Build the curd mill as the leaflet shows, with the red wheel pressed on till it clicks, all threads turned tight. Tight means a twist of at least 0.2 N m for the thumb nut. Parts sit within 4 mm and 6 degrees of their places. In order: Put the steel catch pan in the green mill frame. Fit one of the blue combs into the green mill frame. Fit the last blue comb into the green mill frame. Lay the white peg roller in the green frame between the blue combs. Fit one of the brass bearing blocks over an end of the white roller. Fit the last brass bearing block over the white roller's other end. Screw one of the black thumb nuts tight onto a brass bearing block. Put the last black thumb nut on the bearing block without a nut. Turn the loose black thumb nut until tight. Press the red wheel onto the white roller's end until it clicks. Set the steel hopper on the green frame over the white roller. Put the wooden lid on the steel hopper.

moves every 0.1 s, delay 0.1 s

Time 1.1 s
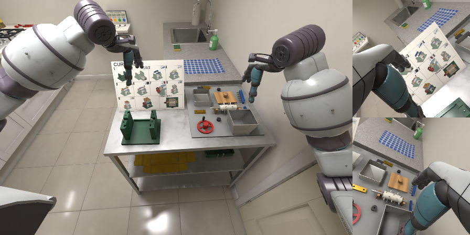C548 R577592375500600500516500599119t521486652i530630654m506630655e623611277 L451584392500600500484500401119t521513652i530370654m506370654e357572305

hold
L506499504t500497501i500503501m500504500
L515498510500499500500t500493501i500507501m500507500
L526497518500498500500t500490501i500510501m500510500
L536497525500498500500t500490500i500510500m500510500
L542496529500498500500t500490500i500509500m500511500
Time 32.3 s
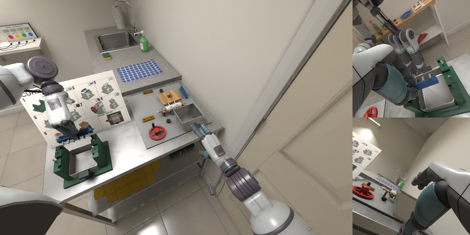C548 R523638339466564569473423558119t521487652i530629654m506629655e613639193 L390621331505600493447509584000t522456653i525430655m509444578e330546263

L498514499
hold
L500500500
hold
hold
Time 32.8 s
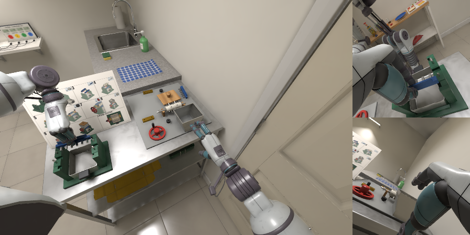C548 R523638339466564569473423558119t521487652i530629654m506629655e613639193 L389625330504600493447508585000t522456653i525430655m509444578e330547263

L500501501499499502500
L500502503498497505500
L500503503
L500503502500498503500
L499504501
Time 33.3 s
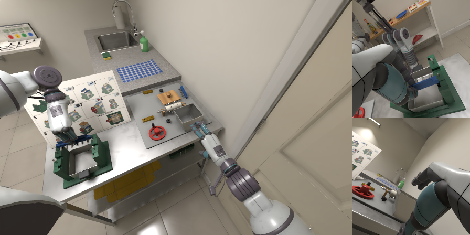C548 R523638339466564569473423558119t521487652i530629654m506629655e613639193 L388626331499600491445507583000t522456653i525430655m509444578e331549265

L500504500500498500500
L501504501
L503503502
L502503501
L500502500501501499500
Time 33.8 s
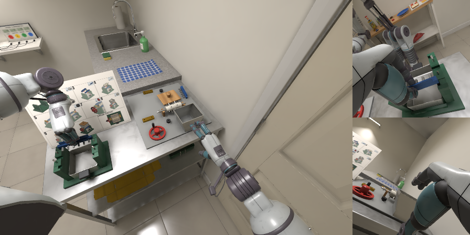C548 R523638339466564569473423558119t521487652i530629654m506629655e613639193 L389628331499600491443507582000t522456653i525430655m509444578e331550265

L500502500
L500503500501501498500
L499504500501501498500
L498504500501501498500
L498503499501500497500
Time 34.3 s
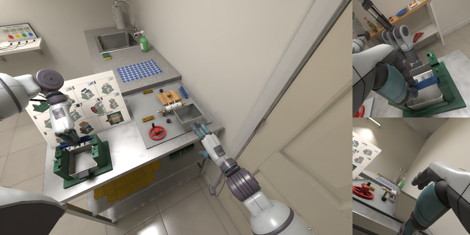C548 R523638339466564569473423558119t521487652i530629654m506629655e613639193 L389630332501600493444507583000t522456653i525430655m509444578e331549265

L498502499501500497500
hold
L500501500
hold
hold
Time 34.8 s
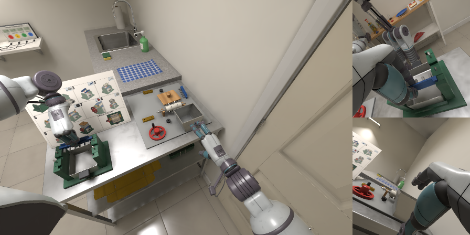C548 R523638339466564569473423558119t521487652i530629654m506629655e613639193 L388631331504600494445508583000t522456653i525430655m509444578e330549264

Lt503488497i502512496
Lt501496499i501504499
Lt500501500i500499500
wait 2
Lt500501500i500499500
L500500500t500503500i499497500
Lt500507500i498491500m500502503
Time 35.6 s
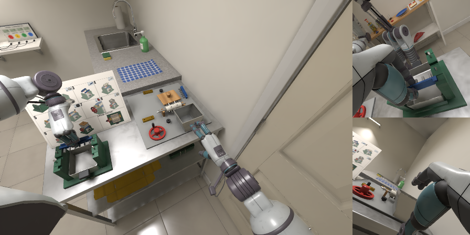C548 R523638339466564569473423558119t521487652i530629654m506629655e613639193 L388631331504600494445508583002t522459653i525428655m509444578e330549264

Li498491499m500501505
Lt500502500i499493499m500501510
Lt500499500
Lm500500504
Lm500500503
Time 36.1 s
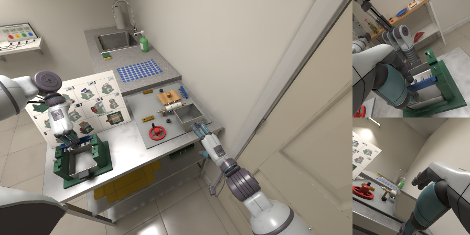C548 R523638339466564569473423558119t521487652i530629654m506629655e613639193 L388631331504600494445508583011t522464653i523419654m509446588e330549264

Li500500501m500500503
L500498500i499500501
L500489500i499501501m500499503
L502478502500499500500
L510473510501496500500i500502500
L520476519501493500500
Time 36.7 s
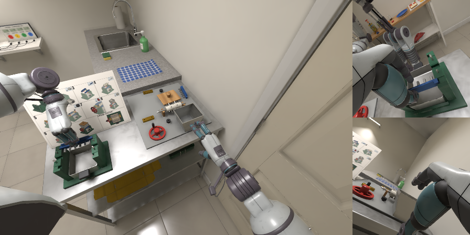C548 R523638339466564569473423558119t521487652i530629654m506629655e613639193 L389625332504600494444507582011t522464653i523420655m509445593e330547264

L530488529501491500500
L536501536502489500500e512518529
L539507539503487500500
L539506539503487500500
L539507538503487500500
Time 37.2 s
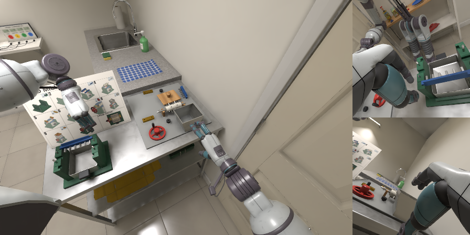C548 R523638339467564569473423558119t521487652i530629654m506629655e613639193 L406621350504600498428504570010t522463653i523420655m509445593e337557278

L539507538504487500500
L539506538504487500500
L539506539504487500500
L539507539504488500500
L539507538504488499500e521512526
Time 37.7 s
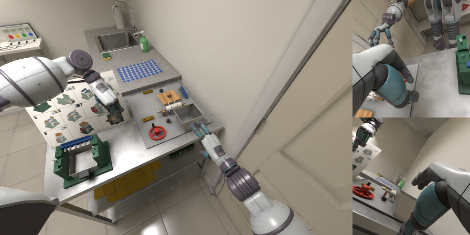C548 R523638339467564569473423558119t521487652i530629654m506629655e613639193 L428625371503600504414501551010t522463653i523420655m509445593e348568294

L539507538504487499500
L538506538504487499500
L538508538504487499500
L539507539504487499500
L539507539504487499500e527509524
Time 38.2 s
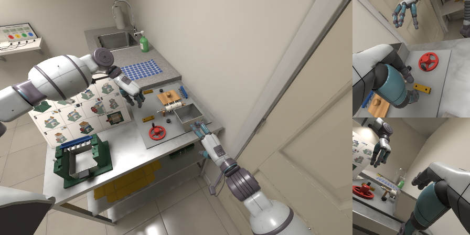C548 R523638339467564569473423558119t521487652i530629654m506629655e613639193 L449628392503600509404500529010t522463653i523420655m509445593e362575309

L539507538504487499500e527507524
L538506538504487499500e528507523
L539508538504487499500e530509522
L539506539504487498500e532508521
L539507538504488498500e533507520
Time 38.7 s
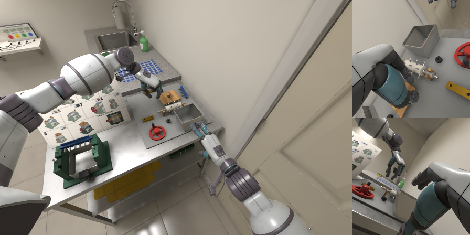C548 R523638339467564569473423558119t521487652i530629654m506629655e613639193 L470631413502599514400501506010t522463653i523420655m509445593e378579322

L538507539505488498500e534506519
L539507539505487498500e535505519
L539507538505487498500
L539509538504487499500
L538509539504487499500
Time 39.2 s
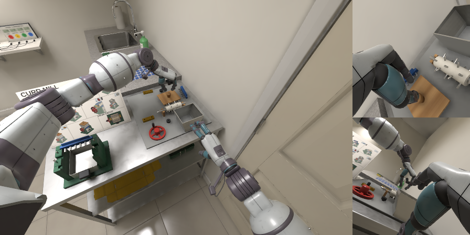C548 R523638339467564569473423558119t521487652i530629654m506629655e613639193 L491635434502598520402505483010t522463653i523420655m509445593e400581333

L538511538505488498500
L536517535505488498500
L531522531504489499500
L519523520503493500500e530504506
L507522509e514505501
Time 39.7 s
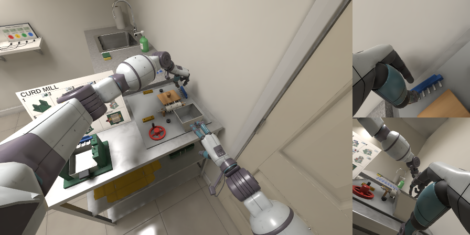C548 R523638339467564569473423558119t521487652i530629654m506629655e613639193 L510643452500597524408509463010t522463653i523420655m509445593e422584339

L500514503e503505498
L498506500e499503498
hold
L500500500501500500500
hold
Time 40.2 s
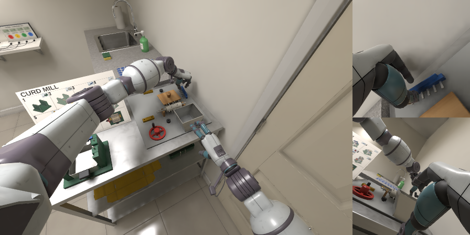C548 R523638339467564569473423558119t521487652i530629654m506629655e613639193 L510647454499597526408509462010t522463653i523420655m509445593e424585339

L500502500
L502507498500500499500
L505514496501501498500
L504519496
L502517499
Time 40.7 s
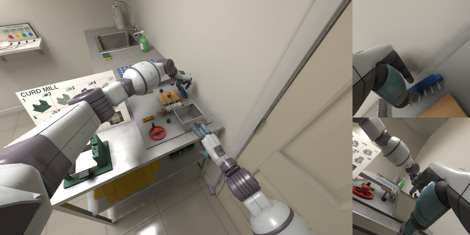C548 R523638339466564569473423558119t521487652i530629654m506629655e613639193 L512652452501596527408511463010t522463653i523420655m509445593e424588338

L501509500
hold
L500506500
hold
hold
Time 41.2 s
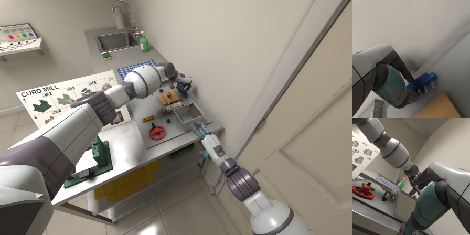C548 R523638339466564569473423558119t521487652i530629654m506629655e613639194 L512654453501596527408511463009t520463653i523420655m509445593e425589338

L500504500t503501501
L500503500
L500503501
Lt503502501
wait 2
L501504500498500504500t502502500
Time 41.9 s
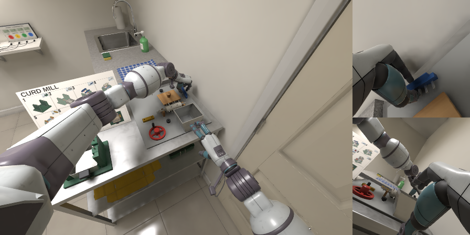C548 R523638339466564569473423558119t521487652i530629654m506629655e613639193 L512654453501596527408511463009t521462653i523420655m509445593e425589338

L502505501497500509500
L503505502496500511500t502503501
L502504501496500511500t502503501
L501504500
hold
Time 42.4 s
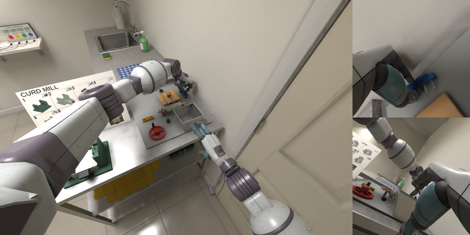C548 R523638339466564569473423558119t521487652i530629654m506629655e613639193 L512655452486596522407495463010t522463654i523420655m509445593e432584341

Lt501502500
L499502501500500500500
hold
L500501500t500499500i501503499
Lt499495500
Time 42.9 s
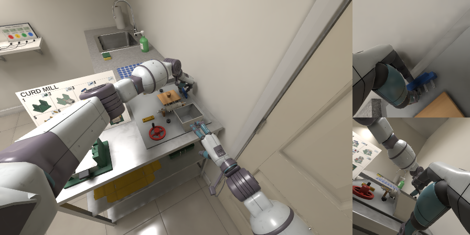C548 R523638339466564569473423558119t521487652i530629654m506629655e613639193 L512655452485596522407494463012t522465653i523420655m509445593e433583341

Li500502500
Lt500495500i500501500
Lt500495500
Lt500495500
Lt500495500
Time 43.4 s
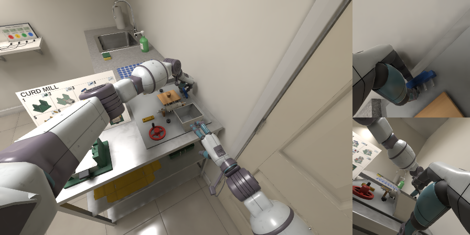C548 R523638339466564569473423558119t521487652i530629654m506629655e613639193 L512655452485596522407494463004t521457654i523420655m509445593e433584341

Lt500495500
Lt500495500
Lt500494499
Lt501497499i501505499
Lt501492497i501512497m500501497
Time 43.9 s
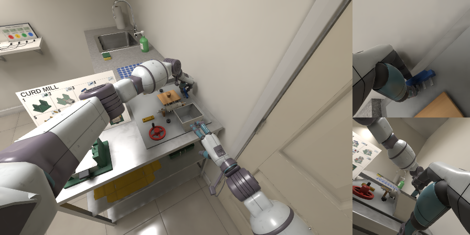C548 R523638339466564569473423558119t521487652i530629654m506629655e613639193 L512655452485596522407494463000t521453654i523419655m509445593e433583341

Lt502486495i502518495m500501496
Lt502483494i503519494m500501496
L499499500m500500496
L499489499m500500496
L498476499m500500496
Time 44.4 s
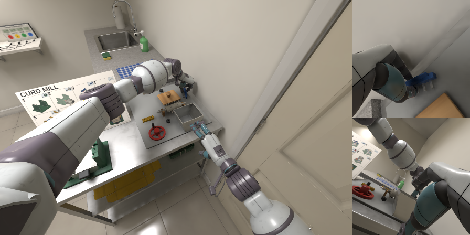C548 R523638339466564569473423558119t521487652i530629654m506629655e613639193 L512654452485596522407494463000t519453653i524422655m509446587e432583341

L495461496500501500500e482482504
L492456489499503500500t504487496i501509498m500500496e474480503
L483461479499506500500t505485495i501510497m500500496
L475472468498509500500t505483494i501512496m500500496
L468483461498511500500t505481494i502514496m500499497
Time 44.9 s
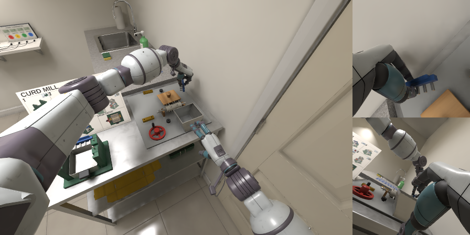C548 R523638339466564569473423558119t521487652i530629654m506629655e613639193 L507636446486596523405494469000t518454654i524424654m509446581e421576342

L466488459498512499500t505481494
L465492458498512499500m500498499e449500480
L465493457497512500500e452497479
L466493457497512500500e456497478
L466493457497513500500e458498476
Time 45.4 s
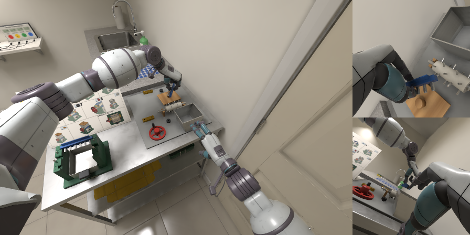C548 R523638339466564569473423558119t521487652i530629654m506629655e613639193 L488629421492597524401494492000t518454654i524424654m509444579e388576329

L466493457497513499500e460497475
L465493457497512499500e461495474
L466493457498512500500e463494474
L466493457498512500500e465493473
L466493458498512500500e466491472
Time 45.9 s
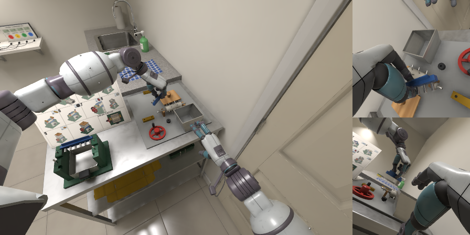C548 R523638339466564569473423558119t521487652i530629654m506629655e613639193 L470625398498597523401494515000t518454654i524424654m509444579e367573314

L466493458498513500500e468489471
L466494457497513500500e469489470
L465492457498512500500e470488469
L465493458499512500500e470486468
L466493457499512500500e472484467
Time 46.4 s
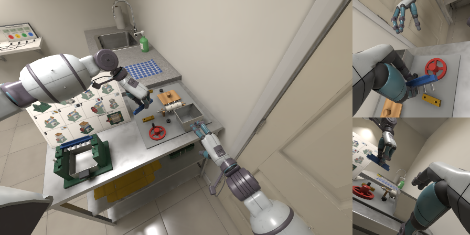C548 R523638339466564569473423558119t521487652i530629654m506629655e613639193 L452621375503597523407495537000t518454654i524424654m509444579e349566297

L466492457499513500500e474482466
L466491458499513499500e475480464
L466494457499512499500e477478463
L466493458499512500500
L465492458500512500500
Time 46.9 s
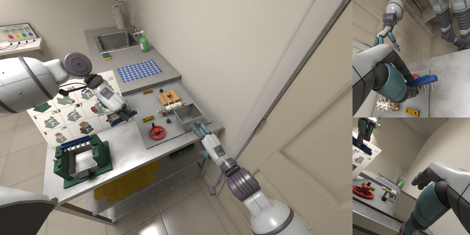C548 R523638339466564569473423558119t521487652i530629654m506629655e613639194 L434617353509597522418495557000t518454654i524424654m509444579e336555277

L466493457500513500500
L466493457500513500500
L466493457499512500500t506481493
L465494458499512500500
L465495458500513499500
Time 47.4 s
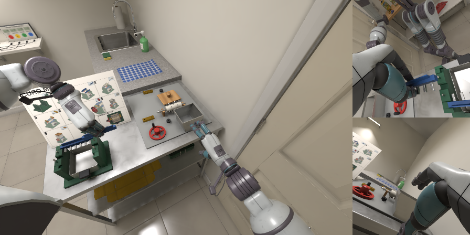C548 R523638339466564569473423558119t521487652i530629654m506629655e613639193 L416613330514597521433494574000t519454653i524424654m509444579e328538255

L466499457500513499500
L467505458500512500500e497471461
L472517465500510500500e499480471
L479528474499507500500
L488530486499504500500
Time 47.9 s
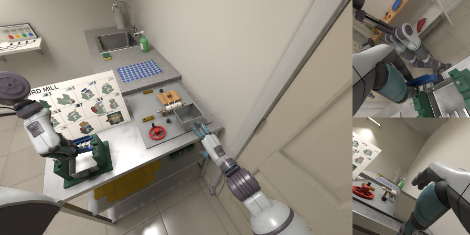C548 R523638339466564569473423558119t521487652i530629654m506629655e613639194 L401619310519596519448494585000t519454653i524424654m509444579e326524238

L495525496
L499514500
hold
L500500499500500501500t506483495i501511497
Lt505488497i500506499
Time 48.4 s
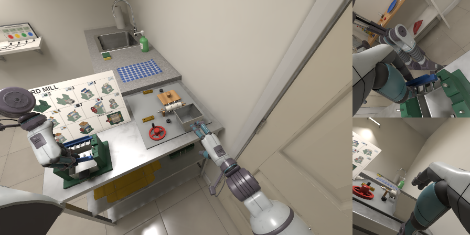C548 R523638339466564569473423558119t521487652i530629654m506629655e613639193 L399626309519596518449494586000t519454653i524424654m509444579e326525239

L500500500t505490497i500504499
L499500502501497499500t504489497
L498500504502494499500t503490497i501506498
L497500504502492499500i501507498
L497501503502492498500
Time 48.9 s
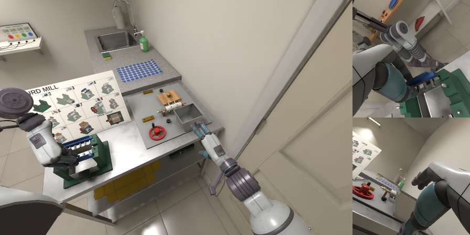C548 R523638339466564569473423558119t521487652i530629654m506629655e613639193 L399626310519596522443493582001t521454654i523422655m509444579e326523237

L497501503502492498500
L497501504502492498500
L498502503502494499500
L499503502502496499500
L500504500501497499500t501491497
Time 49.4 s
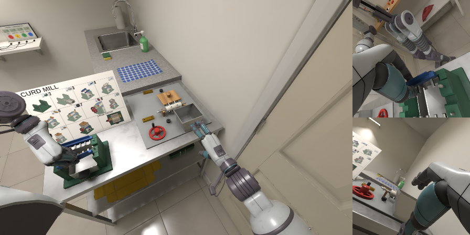C548 R523638339466564569473423558119t521487652i530629654m506629655e613639193 L398628312519594527433492574001t521454654i523422655m509444579e327521233

L500504499
L498503499500499500500
L497503499
L498503499500500501500
L499503499
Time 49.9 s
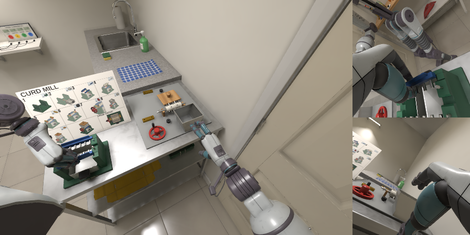C548 R523638339466564569473423558119t521487652i530629654m506629655e613639193 L397629312518594528432492573001t520454653i523422655m509444579e327520233

L500504499499501501500t502488496i501508498
L501505499499501502500t503487496i502510498
L501505500499501502500t503486496i502512497
L501504501499501502500t504485495i502514496
L502503501498500503500
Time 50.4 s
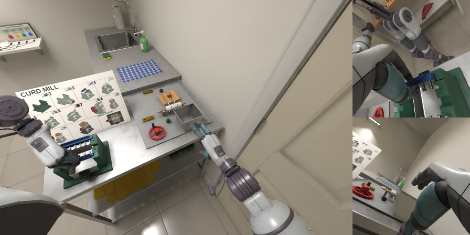C548 R523638339466564569473423558119t521487652i530629654m506629655e613639193 L397631311515595526433491574000t519454653i524423655m509444579e326522235

L502504501498500503500t504483495i502515496
L501504501t504481494i502514496
L499500500501500499500t504481494
hold
hold
